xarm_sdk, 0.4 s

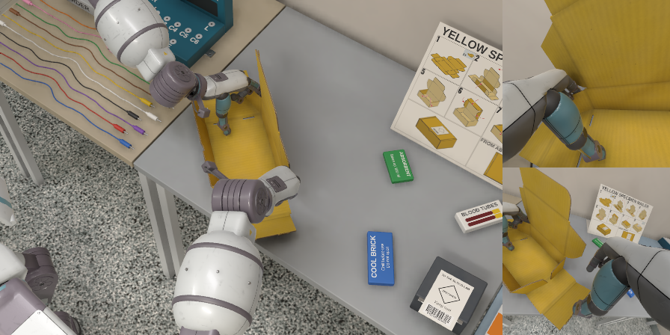R 656 -206 159, -3 19 -98, 97 23 2, 50, tips 21 8 153, 22 103 155, 9 55 93. L 735 129 36, 29 -13 -95, -91 -35 -23, 79, tips 25 12 151, 22 -121 155, 9 -55 93. Base. Camera 326 -899 1483, 21 50 -84, 92 -39 0
right.set_servo_cartesian([655.6, -206.5, 158.8, 179.1, -11.1, 103.4])
right.set_gripper_position(358)
right.move_thumb(21.2, 8.3, 153.5)
right.move_index(21.5, 103.0, 154.9)
right.move_middle(8.5, 54.6, 92.8)
left.set_servo_cartesian([735.4, 128.9, 36.3, -166.1, -12.5, -72.1])
left.set_gripper_position(564)
left.move_thumb(25.2, 11.6, 151.0)
left.move_index(21.7, -121.0, 154.6)
left.move_middle(8.6, -54.6, 93.0)
base.move(0.0, 0.0, 0.0)

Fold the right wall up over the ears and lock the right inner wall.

right.set_servo_cartesian([618.3, -233.4, 111.3, 181.6, -15.6, 100.1])
right.set_gripper_position(332)
right.move_thumb(21.1, 11.8, 153.5)
right.move_index(21.7, 102.5, 154.9)
right.move_middle(8.5, 54.2, 92.0)
left.set_servo_cartesian([736.8, 127.4, 19.7, -165.2, -11.9, -72.6])
left.set_gripper_position(462)
left.move_thumb(25.7, 8.9, 151.7)
left.move_index(23.1, -110.8, 157.7)
left.move_middle(8.5, -55.0, 93.5)
base.move(0.0, 0.1, 0.0)
